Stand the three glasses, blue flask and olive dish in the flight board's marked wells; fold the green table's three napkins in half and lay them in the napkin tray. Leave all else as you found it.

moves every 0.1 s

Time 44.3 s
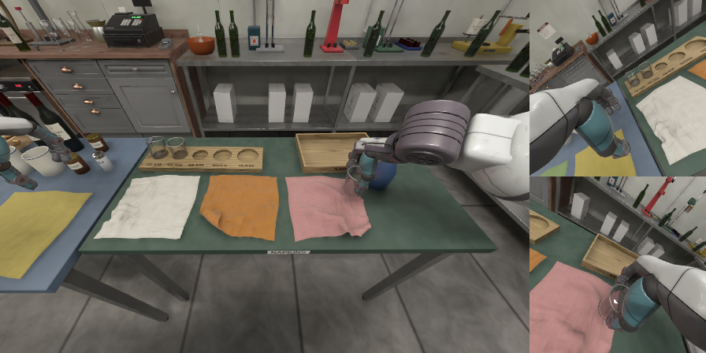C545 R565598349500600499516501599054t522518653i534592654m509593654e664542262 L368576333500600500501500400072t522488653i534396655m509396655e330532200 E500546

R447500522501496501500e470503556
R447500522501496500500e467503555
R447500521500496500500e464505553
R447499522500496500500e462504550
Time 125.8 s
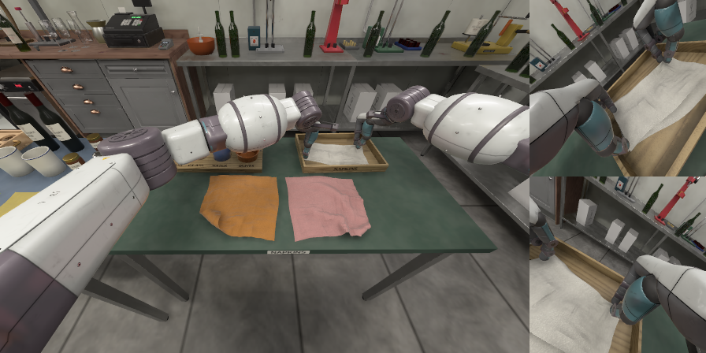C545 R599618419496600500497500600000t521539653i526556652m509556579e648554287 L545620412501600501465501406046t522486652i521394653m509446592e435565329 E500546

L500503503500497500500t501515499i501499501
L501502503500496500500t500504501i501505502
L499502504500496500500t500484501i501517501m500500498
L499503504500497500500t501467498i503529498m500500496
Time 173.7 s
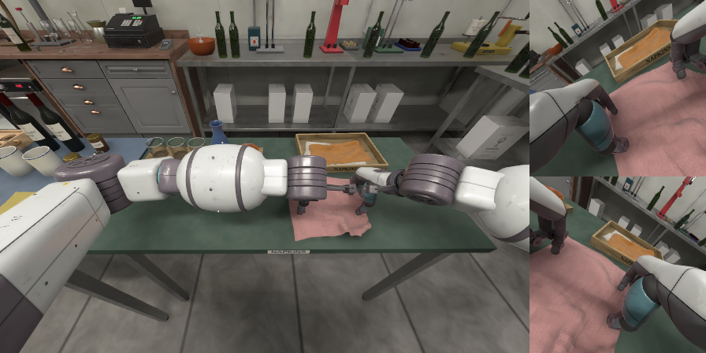C545 R575622346495600500501500600036t521519653i522598655m509554593e669551249 L528622346504600501503500400037t521481653i521402654m509445593e411576321 E500546

Li500500501
R501504500t501498500 L500504500500500500500
hold
Ri499499500
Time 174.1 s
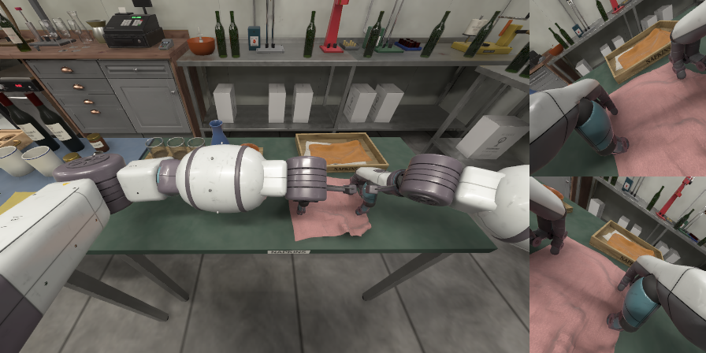C545 R575622345495600500501500600037t521519653i521598655m509554593e669551249 L528621346504600501503501400037t521482653i521403655m509445593e411576321 E500546

Lt501500501
Rt501498501 Li501499500
R501504500499500500500t502498501
Ri500499500
Lt501501500
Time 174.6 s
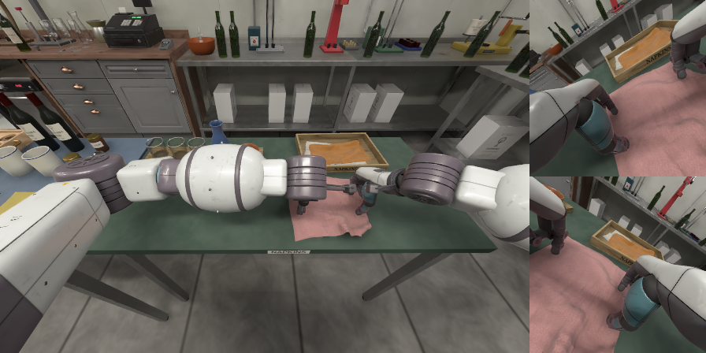C545 R575622345495600500501500600036t521519653i521598655m509554593e669551249 L528621346504600501503500400037t521481654i522402655m509445593e411576321 E500546

R501504500500499500500t501503500i500496500 L500504501500501501500t500497500i500504500
R501504500500497500500t500504500i500495500 L500504501500503501500t500495500i500505500
R500504500500496500500 L500503500500505500500
R500504500500495500500t500505500i501495500 L500503500500506500500i501506500
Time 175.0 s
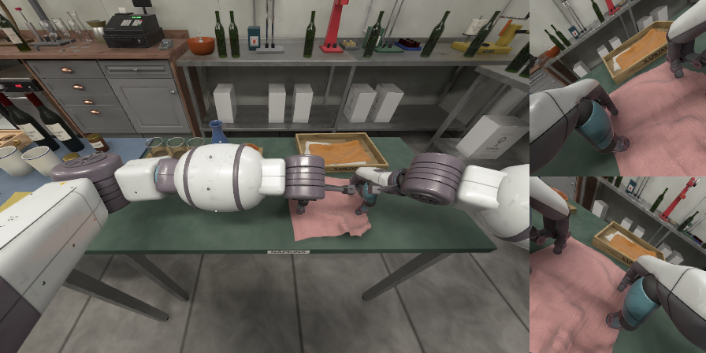C545 R575622345495600500497500600035t522520654i521596655m509554593e669551248 L528621346504600500499500400034t522480654i521405655m509445593e410575320 E500546

R500503501500494500500t499505500i501495500 L499504501500506500500t499500500i501506500
R501503501500494500500i501495500 L499504501500506500500t499501499i501506500
R501503501500494500500t498505500i500495500 L500503501500506500500i501506500
R501504501500494500500t498500499i500495500 L500503500499506500500i501506500
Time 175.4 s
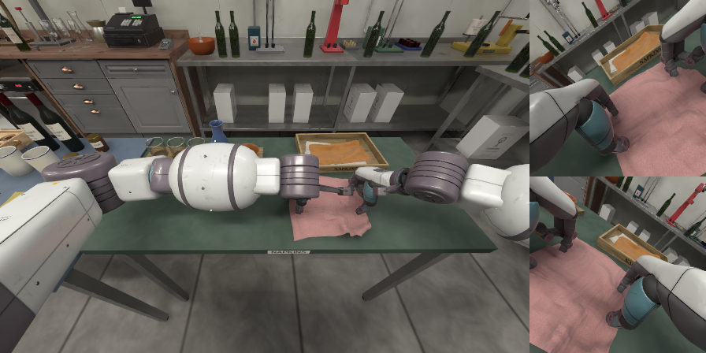C545 R575622345496600499489500599031t523522654i522592655m509554593e670550247 L528621346504600501491501400033t522481653i522409655m509446593e408575320 E500546

R501504501499494500500i500495500 L501504499499506500500i501507500
R501503500499494500500i501494500 L500504499500506500500i501507499
R500503499499494500500i501494500 L500504499500506500500i501508499
R500504499500494500500i501493500 L500504499499506500500i501508499
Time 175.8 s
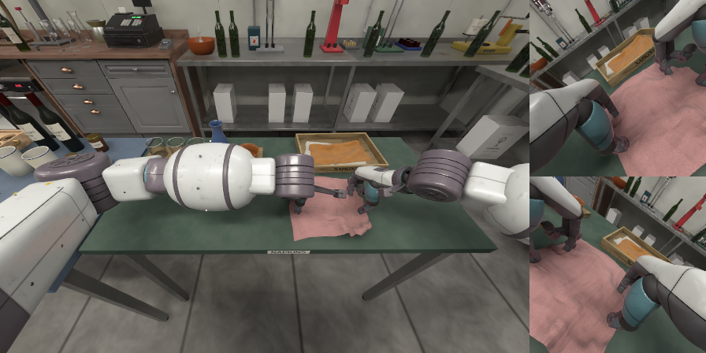C545 R575622346496600499481500598031t521521653i522590655m509554593e670549246 L527621346504600501483501401030t522480653i522415655m509446593e405574319 E500546

R500504500500494500500 L500504500500506500500
R500503500499494500500i501492499 L499503500500506500500i501505500
R500503499499494500500i501491499 L499504500500506500500
R500503499499494500500 L499504501500506500500i500504500
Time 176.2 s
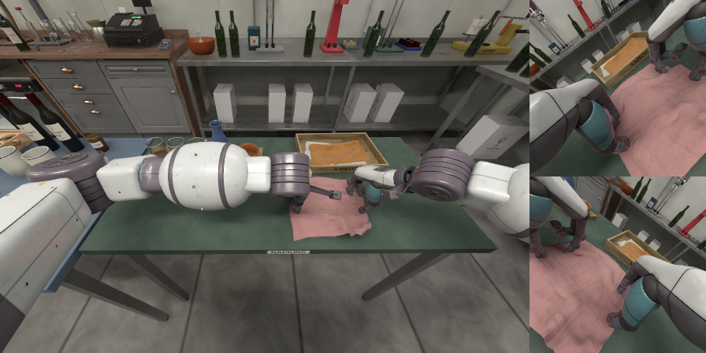C545 R575622346496600500474499597029t521521653i522586655m509554593e670549245 L527621346504600501476502403028t523481653i523418655m509446593e403573318 E500546

R500504500500494500500 L499504500499506500500i500505500
R500504500500494500500i501494500 L500504500499506501500
R501504500499494500500i501494500 L500504499500506501500i501506500
R501504500499494500500i501495500 L500504499500506500500i501507499
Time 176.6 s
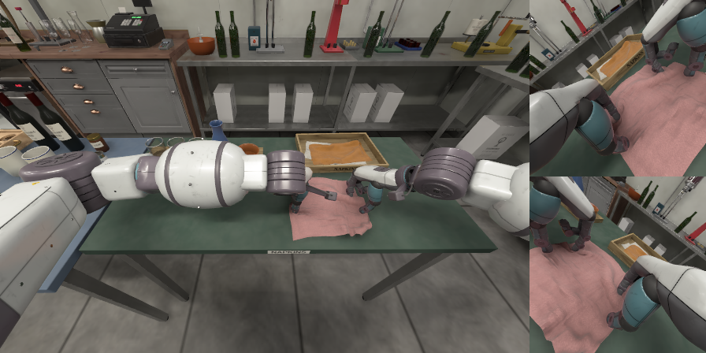C545 R575622346496600499466499594026t522521653i523581655m509554593e671549244 L527621347504600501468502405028t522481653i523420656m509446593e401572318 E500546

R501504500500494500500i501493500 L500504500499506500500i501508499
R500504499500495500500 L500504500499506500500i501509499
R500504499499495500500i501492499 L500504499499506500500
R500504499499494500500i501490499 L500504499500506500500i501508499
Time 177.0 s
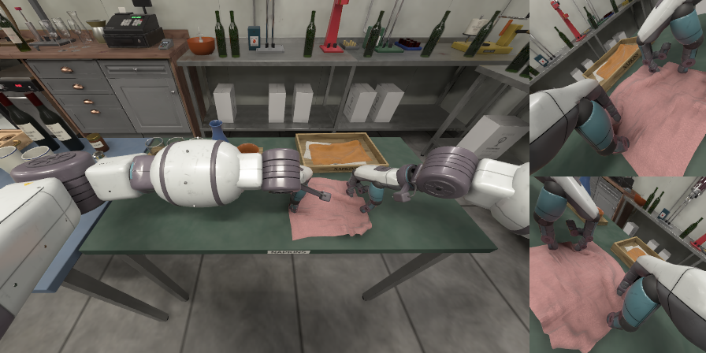C545 R575622346496600500459498591025t521521653i523578656m509554593e671548244 L527621347504600501460503408026t522481653i523423656m509446593e399572317 E500546

R501504499499494500500i501490499 L500504499500506500500i501509499
R501504499500494500500i501491499 L500504499499506500500i501509499
R501504500500494500500i502489499 L500504501499506500500i501507500
R501504500499494500500i502490499 L500504501500506500500i501507499
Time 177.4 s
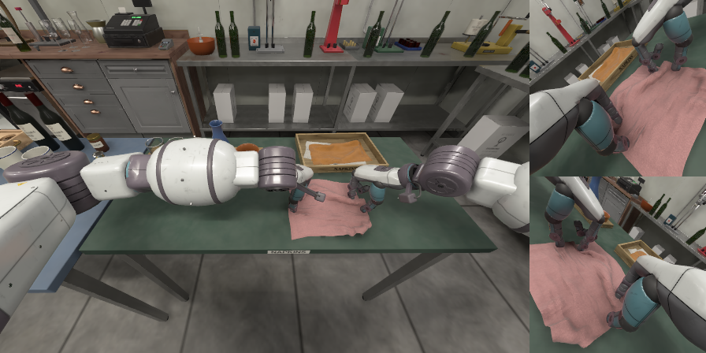C545 R575622346495600500452498588019t523522653i525568656m509554593e671548243 L527621347505600501453503412022t523481653i524431656m509446593e397571316 E500546

R501504501499495500500i501492499 L500504500500504500500i501508498
Rt499504500i500496499 Lt499494500
Rt499508500i501494498m500500498 Lt499488499i501505498m500500498
Rt499514499i502491497m500499496 Lt499484499i501506498m500501496
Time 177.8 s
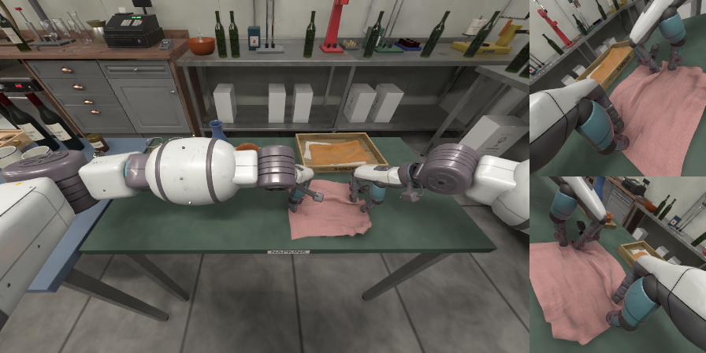C545 R575622346496600499449499586013t524523653i526560654m509554592e671548244 L527621347504600500451502413011t522477653i527446652m509445592e397571316 E500546

Rt499515498i502490496 Lt500484498i501505498
Rm500500496 Lt500486498i500502499m500500496
R500503501t499511498i500496498m500500496 L499503502t500489498m500500496
Rm500500496 Lt500491499m500500496
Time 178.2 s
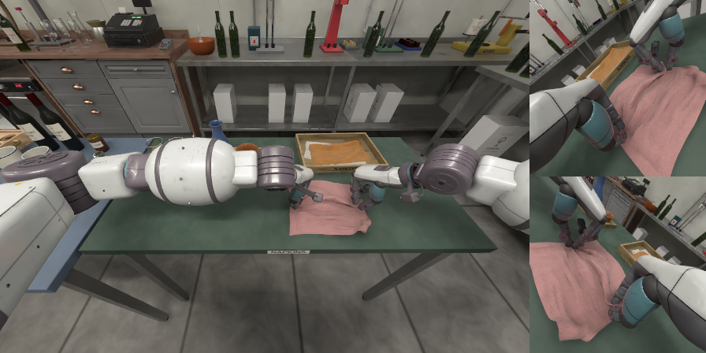C545 R575622346496600499449499586000t523533652i527553651m509554586e671548244 L527622347504600500451502413000t522466652i527448651m509446586e396571316 E500546

R500503501m500500496 Lm500500496
Rm500500496 Lt500493499m500500496
Rm500500496 Lt500493499m500500496
Rm500500497 Lm500500496
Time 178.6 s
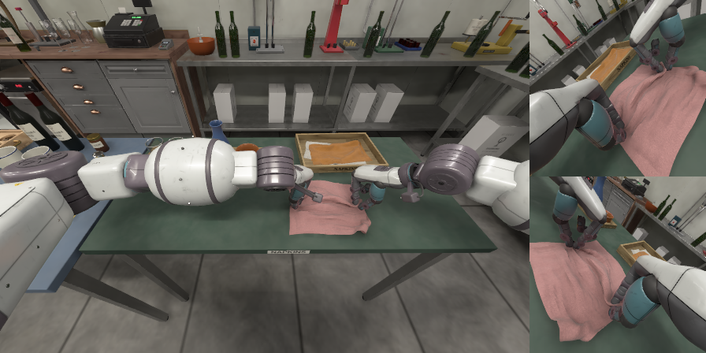C545 R575622346496600499449499586000t523533652i527553651m509554581e671548244 L527622347504600500451502413000t522464652i527447651m509446581e396571316 E500546

Rm500501497 Lm500499497
R500503501
Rm500502498 L500503501500500501500m500498499
Lm500499499
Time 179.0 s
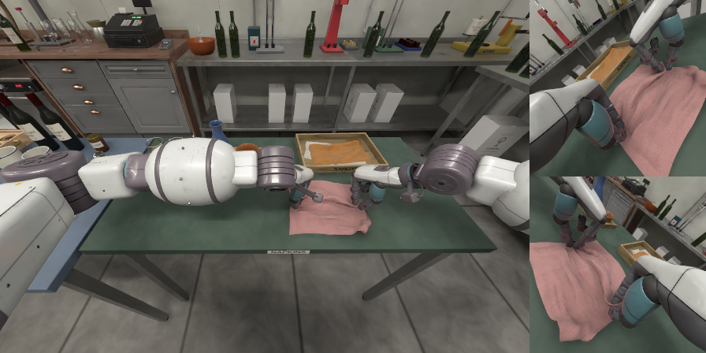C545 R575622346496600499449499586001t522533652i527553651m509555579e671548244 L527622347504600500451502413000t522464652i527447651m509444579e396571316 E500546

Rt500507499
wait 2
R500497501500502500500t500508498i501496498 L500496501500499500500t501492498i501504498
R500490501500504500500i501495498 L500489501500496500500i501505498
R500486501500509500500 L500486501500491499500
